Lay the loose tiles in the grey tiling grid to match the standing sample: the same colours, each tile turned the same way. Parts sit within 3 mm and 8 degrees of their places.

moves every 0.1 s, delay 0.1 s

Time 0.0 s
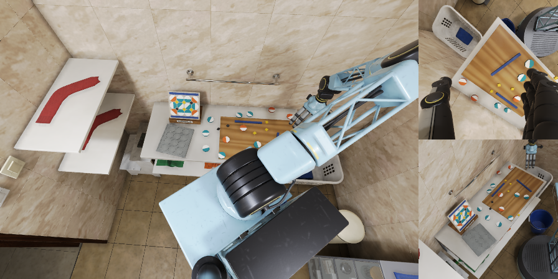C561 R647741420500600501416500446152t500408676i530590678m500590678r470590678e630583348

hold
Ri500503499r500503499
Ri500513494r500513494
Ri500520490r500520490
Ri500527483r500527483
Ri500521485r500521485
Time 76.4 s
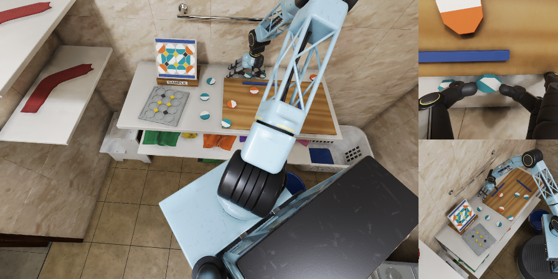C561 R560709479500598519401497514041t500467658i530616664m500531660r470614666e572558385

Ri500492505r500496503
hold
hold
R501499500i500493505m500497499r500501499
R500497499t500502499i500495503r500503498
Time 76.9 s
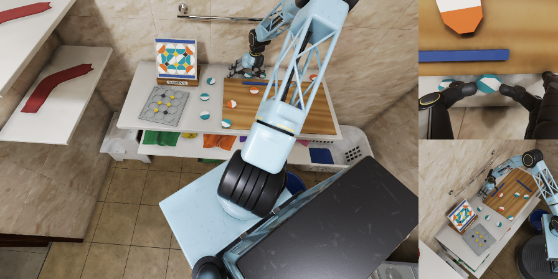C561 R560709479499598519401497514041t500467658i530614665m500531660r470610669e572558385

R497493496t500502500i500498502r500503497
R492490491i500501500m500498500r500503498
R484486482499500499500i500503498r500503498
R476483473498501500500t500501499i500503498
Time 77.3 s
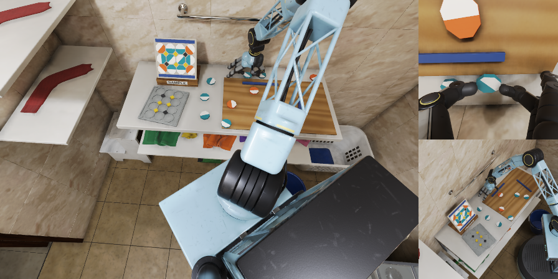C561 R558706476500598520401497514041t500467658i530613667m500532660r470614666e571555384

R465480464498501500500i500503498r500503497
R458479457497501500500i500503498r500505496
R453483453497501501500i500502498r500504497
R451489454497502501500t500501500i500502498r500500499
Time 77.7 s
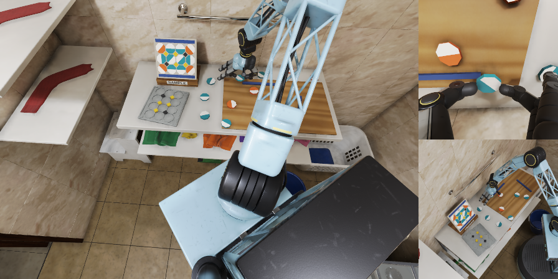C561 R544698461500599517401498515041t500467658i530616664m500532660r470619662e562543378

R449496456497502501500r500501499
R447499458496501501500m500498499r500501499
R446500460496501501500r500499500
R445500463497501501500r500498501e468490495
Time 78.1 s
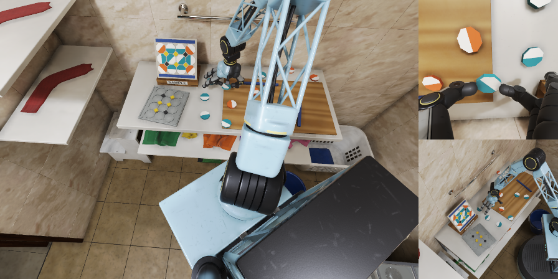C561 R523696443499599513402497518041t500467658i530618663m500531660r470620661e547533372

R442500466497501501500e467493496
R441500469497501501500
R439500474496501501500
R437500478496501501500
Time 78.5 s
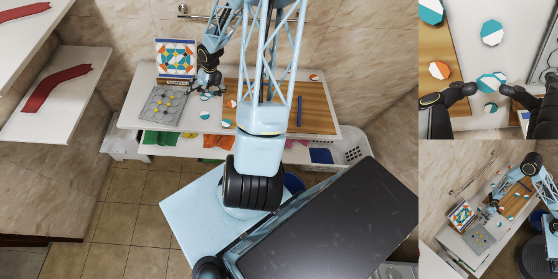C561 R498696429498599510402496520041t500467658i530618663m500531660r470617662e532529370

R435500485497501501500
R434501490498501501500
R433503497497501502500
R435506504497501502500
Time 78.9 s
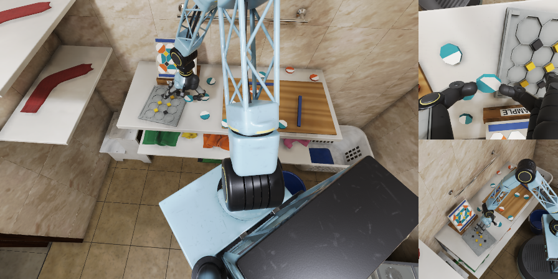C561 R471696423497600506402496521041t500467658i530618663m500531660r470617662e516530371

R441509510497501502500
R448511511
R461510511499501501500
R472508510
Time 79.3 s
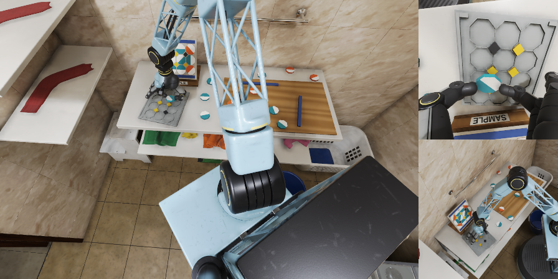C561 R448700427496600502403495523041t500467658i530618663m500531660r470617662e504538377

R484505507500500501500
R492503504
hold
hold
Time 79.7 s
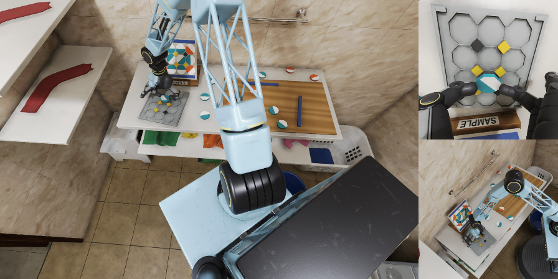C561 R442702429495600502403495523041t500467658i530618663m500531660r470617662e500543380

hold
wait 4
R500501502500501500500
R501502503500502500500
R501503502
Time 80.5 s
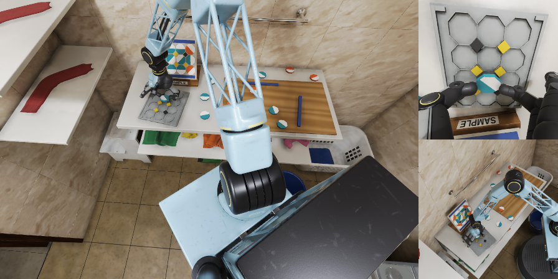C561 R442702430495600502403495524041t500467658i530618663m500531660r470617662e500543381

R501504501500501500500
R500504500
R500505500
R500505500
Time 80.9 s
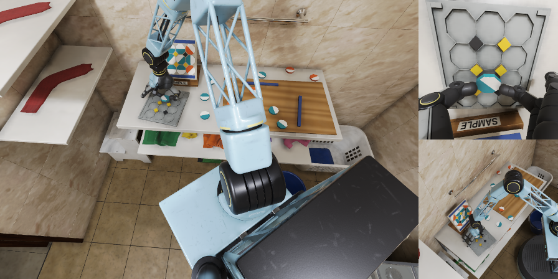C561 R442704430495600502403495525041t500467658i530618663m500531660r470617662e499544381

R500505500
R500504500
R500503500
R500503500
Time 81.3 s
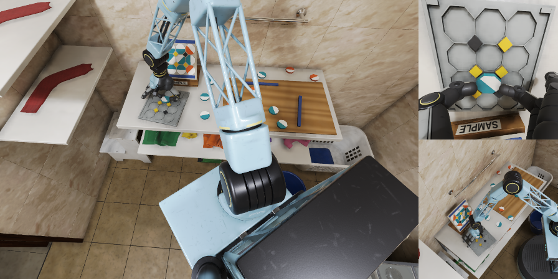C561 R442706430495600502403495525041t500467658i530618663m500531660r470617662e498546382

R500503500
hold
hold
hold
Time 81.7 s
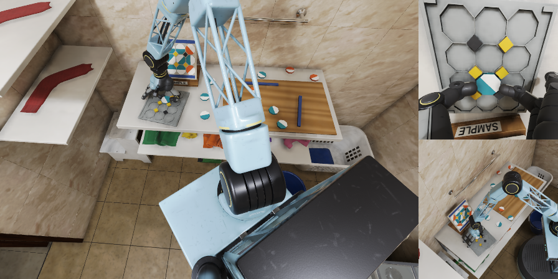C561 R442707430495600502403495525041t500467658i530618663m500531660r470617662e498546383

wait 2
R500501500t500501500m500499500
Rt500500499m500499500
R500500500t500499500m500501500
R500497500
R500493500t500498500m500502500
R501489500i500503497m500501500r500504497
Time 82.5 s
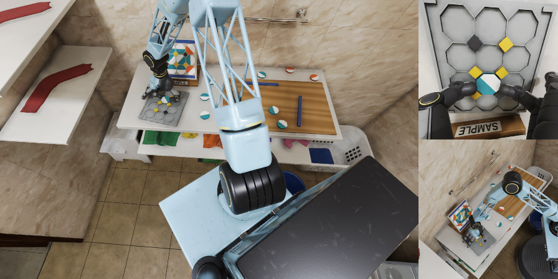C561 R442707430495600502403495525043t500466658i530618663m500532660r470617662e498546382

R505486500500497500500t500497501i500505496m500503501r500505496
R511483499500494500500i500505496r500505496
R521481500500488500500i500504497r500504497e528488497
R532482502500483500500
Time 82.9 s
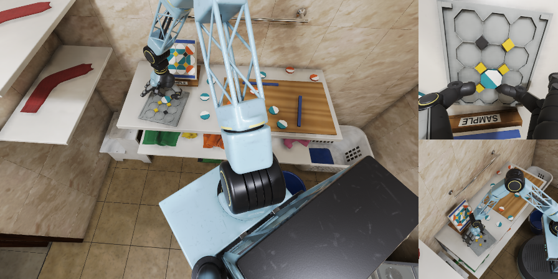C561 R445701430495600502402495520048t500464659i530623658m500535661r470622659e501542380

R543487507499477500500i500501499
R550493512499472499500
R553497520499469499500
R553499526499468500500
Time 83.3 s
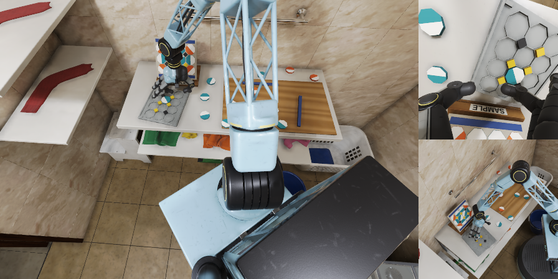C561 R463696433496600500401496484049t500463659i530624657m500535661r470625657e519539381

R551502532499467500500
R550504536499467500500
R546509539500467500500
R544513542500467500500e542535518
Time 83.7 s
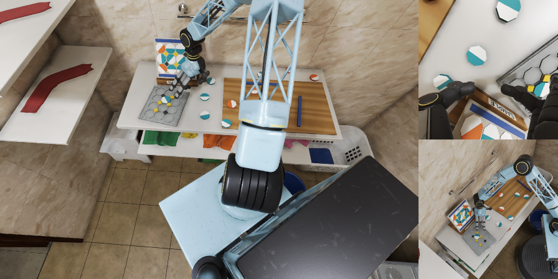C561 R484697447496600498420495441049t500463659i530624657m500535661r470625657e540546386

R539516540500469499500e535536517
R534516537500473499500
R526512530501479499500
R519509523501484500500
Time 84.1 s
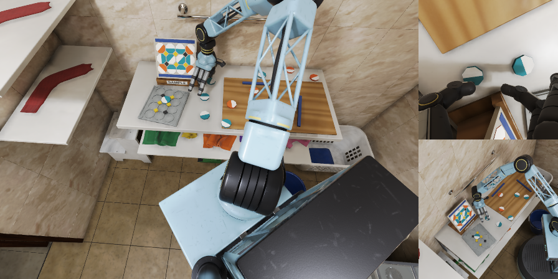C561 R500703463498600496451495413049t500463659i530624657m500535661r470624657e555561393

R511506514501490500500
R505504507501495500500
R501501503
hold
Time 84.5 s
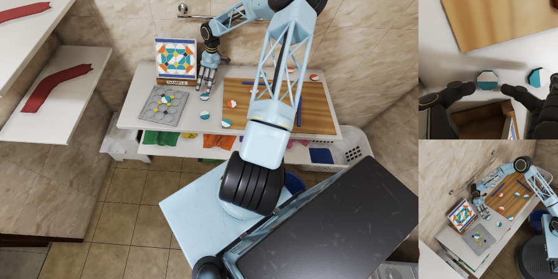C561 R504705468498600496463496407049t500463659i530624657m500535661r470624657e559567395

hold
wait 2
R500506499500499500500
R500511499
R500513500
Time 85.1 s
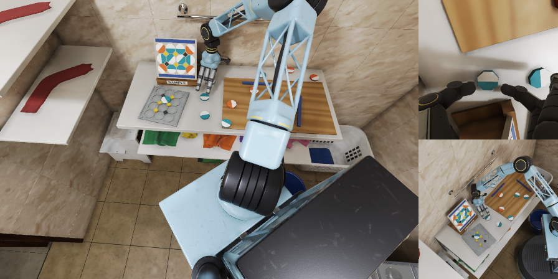C561 R504706468499600497463496407049t500463659i530624657m500535661r470624657e559567396

R500510500t500501499m500499499
R500507499t500505499m500495499
Rt500504499
R500501500m500496499
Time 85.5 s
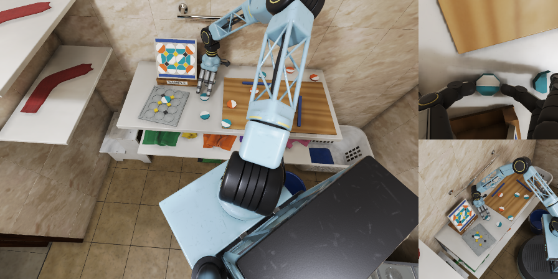C561 R504710468499600496464496407046t500464659i530624657m500534660r470624657e559570397

Rt500497500m500495500
Rt500503499m500498499
Rt500505499i500495505m500496498r500496504
Ri500493506r500493506
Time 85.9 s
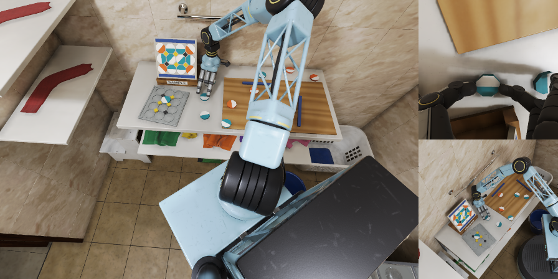C561 R504710468499600496464496407041t500465658i530624657m500530660r470624657e559570397

Ri500493506r500493506
R500499500i500494505r500493505
R500498500i500498502r500494504
R500498500t500503499r500494504
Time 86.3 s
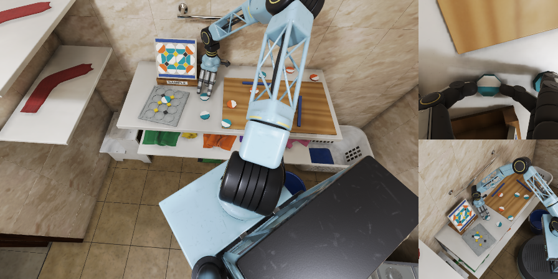C561 R504710468499600496464496407041t500467658i530616664m500532660r470617664e559570397

Ri500498501r500493505
R500499500r500493505
R500499500i500498502r500495503
Ri500495503r500498501
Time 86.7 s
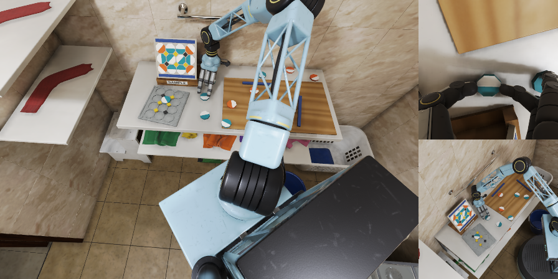C561 R504710468499600496464496407041t500467658i530614666m500532660r470609669e559569397

hold
hold
R500499500i500496502m500496499r500501499
R500497499t500502499i500498501r500503498
